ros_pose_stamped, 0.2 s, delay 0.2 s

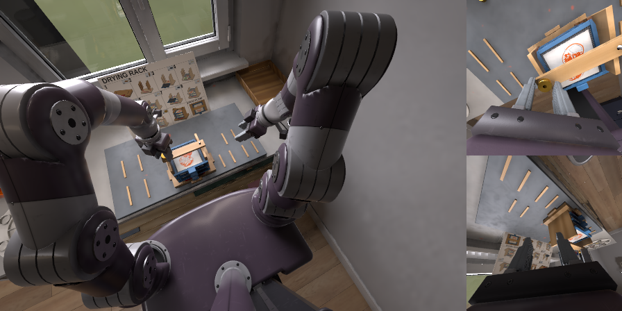R 341 -223 226, 37 43 -82, -77 64 0, 48. L 391 67 190, -3 2 -100, -63 -77 0, 36. Base. Camera 0 -29 785, 42 -20 -88, -43 -90 0
right_pose: {position: {x: 0.3409, y: -0.2233, z: 0.2263}, orientation: {x: -0.403, y: 0.866, z: 0.124, w: 0.270}}
right_gripper: {position: 0.0476}
left_pose: {position: {x: 0.3905, y: 0.0675, z: 0.1901}, orientation: {x: -0.941, y: 0.337, z: 0.017, w: 0.006}}
left_gripper: {position: 0.0363}
base: {forward: 0.0000, left: 0.0000, turn_left: 0.000}

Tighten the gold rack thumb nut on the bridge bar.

right_pose: {position: {x: 0.3406, y: -0.2232, z: 0.2264}, orientation: {x: -0.403, y: 0.866, z: 0.124, w: 0.270}}
left_pose: {position: {x: 0.3917, y: 0.0669, z: 0.1908}, orientation: {x: -0.941, y: 0.337, z: -0.004, w: -0.001}}
left_gripper: {position: 0.0003}
base: {forward: -0.0001, left: 0.0000, turn_left: 0.000}
